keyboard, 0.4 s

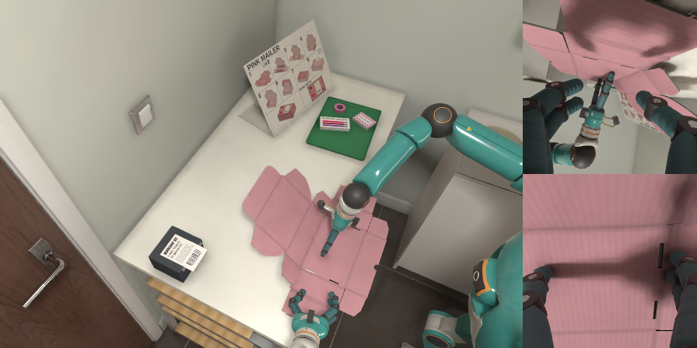R 228 1063 600, -12 99 7, 44 -2 90, 126, tips 0 -76 145, 12 74 147, -12 74 147. L 151 1009 373, 28 48 83, -96 11 26, 59, tips 0 38 146, 12 -37 146, -12 -38 147. Base. Camera 1880, 0 78 62, 100 0 0

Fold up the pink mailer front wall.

R> a7 w3 thumb 0 1 1 B -9 -2 0.1
